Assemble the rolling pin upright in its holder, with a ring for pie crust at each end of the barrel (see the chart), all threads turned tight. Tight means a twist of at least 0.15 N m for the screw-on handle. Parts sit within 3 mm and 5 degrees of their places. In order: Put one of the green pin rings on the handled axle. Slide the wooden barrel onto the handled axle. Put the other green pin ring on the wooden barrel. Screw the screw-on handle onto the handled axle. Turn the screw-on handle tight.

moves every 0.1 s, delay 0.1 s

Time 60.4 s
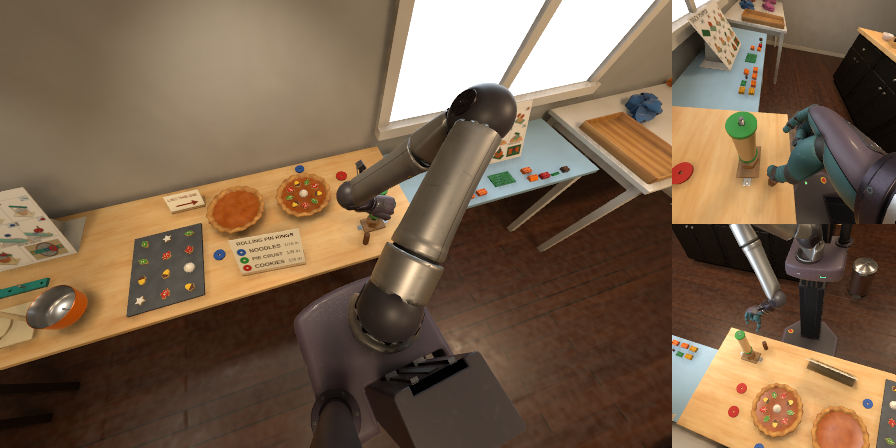C559 R537687375500594534600502493037t515511625i515582626m506544574r490540566l479539559e558569342

R490552489476506502500t500503500i500495500m500500501r500501500l500500501e496546528
R491557496477506502500i500495500m500500501e494554529
R492557501481505501500t500503500i500497500m500500501r500500501l500500501e492555527
R493554503485503501500i500496500l500500499e490553523
R494543502491502501500t501507499i501492499m500500497r500500497l501500497e492542516
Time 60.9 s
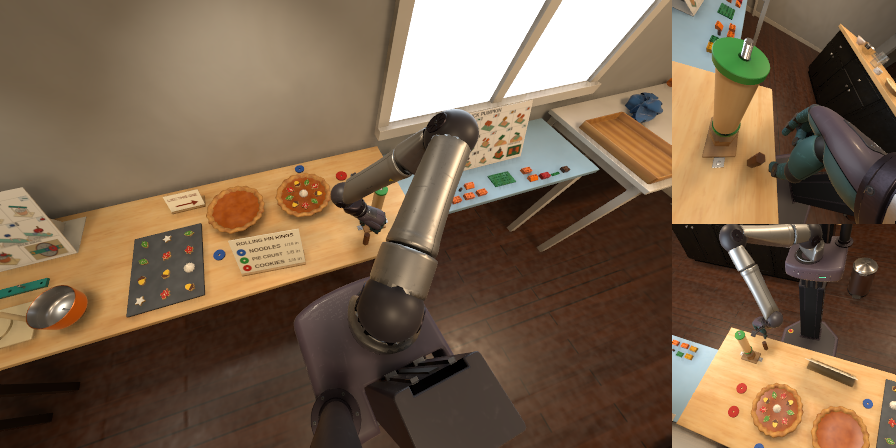C559 R533710372500600504599500485030t515516625i515577626m506544574r490540566l478539560e556590353

R496531501495501500500t500502500i500498500m500500499r500500499l501500500
R498517499t500499500i500503500m500500501
Rt500498500r500500502
R499502499m500500501r500500501
hold
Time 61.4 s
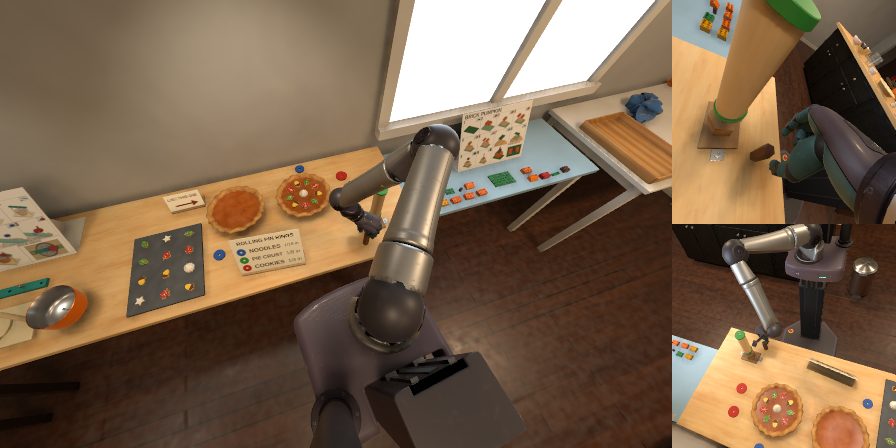C559 R532719372500600500599500484028t515517624i515577625m506543574r490540566l479539560e554597356

hold
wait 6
R500505500500499500500t500503500i500498500
R500512501500498500500t500508499i500492499m500500498r500500498l500500499
R500518501t500503500i500497500m500500499r500500499l500500499
R500521501500498500500t501509499i501491499m500500498r500500498l500500498
